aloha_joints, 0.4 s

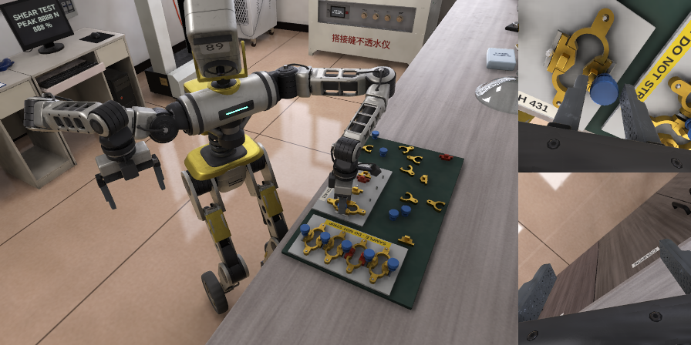R joints 12 114 13 117 -56 100 -149, 292 -362 297, 0 0 -100, 0 100 0, 110. L joints 96 46 -107 110 -90 77 109, 413 178 60, 0 0 -100, 71 -70 0, 35. Torso joints 362. Base. Camera 1043 -392 881, -70 34 -63, 49 87 -8
[1.682, 0.795, -1.867, 1.919, -1.570, 1.340, 1.906, 0.32, 0.213, 1.997, 0.231, 2.050, -0.983, 1.751, -2.603, 1.00, 0.362, 0.000, 0.000, 0.000]

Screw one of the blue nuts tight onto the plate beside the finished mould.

[1.677, 0.796, -1.861, 1.919, -1.572, 1.344, 2.100, 0.32, 0.213, 1.996, 0.231, 2.050, -0.983, 1.750, -2.603, 1.00, 0.362, 0.000, 0.000, 0.000]
